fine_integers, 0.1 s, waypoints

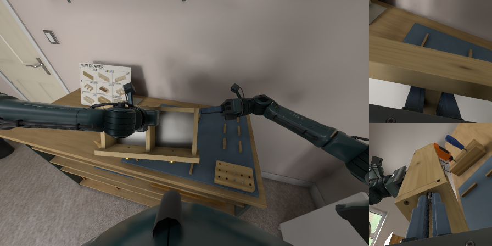R 496 -116 260, 7 99 -12, 68 -14 -72, 6. L 510 87 244, 82 -15 -56, -18 -98 1, 14. Base. Head -5 42. Camera 113 -7 550, 74 -7 -67, -9 -100 0
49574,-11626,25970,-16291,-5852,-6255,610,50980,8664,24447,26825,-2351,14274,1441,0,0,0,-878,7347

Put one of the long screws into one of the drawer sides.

49513,-11881,25994,-16295,-5807,-6278,0,50919,8828,24742,26835,-2350,14294,42,-6,2,-2,-900,7349
